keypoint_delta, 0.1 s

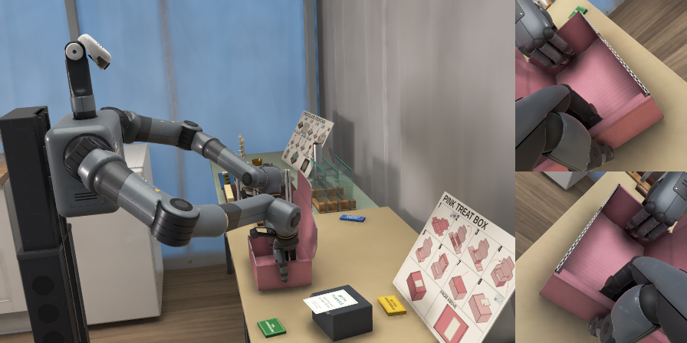R 29 740 1466, 4 98 -20, -2 20 98, 5, tips 17 36 122, 24 56 124, 6 59 123, -14 61 120. L 5 743 1693, 1 98 21, -18 -20 96, 5, tips 17 -37 124, 24 -58 124, 6 -59 125, -14 -60 121. Base. Camera 1562, -2 28 96, 100 6 0

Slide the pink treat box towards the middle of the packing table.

R501501500499500505500498495t502514495i499489495m500494497r500499500 L501501500501500496499498505t504478491i499511496m500508497r500504498 B555500499
